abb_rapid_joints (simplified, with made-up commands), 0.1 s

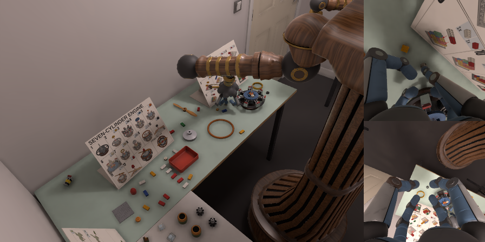R joints 76 79 -88 143 84 -100 -18, 435 -301 1116, 0 0 -100, 10 100 0, 43, tips 0 -32 179, 32 0 179, 0 31 179, -32 0 179. L joints 38 81 -125 106 60 -53 -89, 615 123 830, 16 -9 -98, 98 16 15, 16, tips 0 1 180, 34 0 132, 0 -35 132, -34 0 132. Torso joints 443. Base. Camera -408 981 1965, 64 -32 -70, -52 -85 -9
T_ROB_R: MoveAbsJ [75.7,78.5,-88.5,142.6,83.9,-100.0,-18.2], v10, fine, tool0;
T_ROB_R: g_MoveTo 43.2;
T_ROB_R: Set_thumb [0.0,-31.6,178.5];
T_ROB_R: Set_index [31.7,0.0,178.8];
T_ROB_R: Set_middle [0.0,31.2,178.7];
T_ROB_R: Set_ring [-31.7,0.0,178.7];
T_ROB_L: MoveAbsJ [37.5,81.1,-124.7,105.9,59.6,-53.5,-89.2], v10, fine, tool0;
T_ROB_L: g_MoveTo 15.9;
T_ROB_L: Set_thumb [0.0,0.9,179.8];
T_ROB_L: Set_index [34.2,-0.1,132.1];
T_ROB_L: Set_middle [-0.1,-34.6,132.0];
T_ROB_L: Set_ring [-34.4,-0.3,132.0];
Set_torso [443.0];
Set_base [0.0,0.0,0.0];

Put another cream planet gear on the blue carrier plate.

T_ROB_R: MoveAbsJ [75.7,78.5,-88.4,142.6,84.0,-100.1,-18.2], v10, fine, tool0;
T_ROB_R: g_MoveTo 43.1;
T_ROB_R: Set_thumb [0.0,-32.3,178.8];
T_ROB_R: Set_index [32.1,0.0,178.9];
T_ROB_R: Set_middle [0.0,31.5,178.9];
T_ROB_R: Set_ring [-32.1,0.0,178.9];
T_ROB_L: MoveAbsJ [37.5,80.7,-124.8,105.5,59.9,-53.2,-89.5], v30, fine, tool0;
T_ROB_L: g_MoveTo 13.3;
T_ROB_L: Set_thumb [0.0,-2.1,177.8];
T_ROB_L: Set_index [34.4,0.3,132.6];
T_ROB_L: Set_middle [-0.1,-35.2,131.8];
T_ROB_L: Set_ring [-34.0,-0.3,131.6];
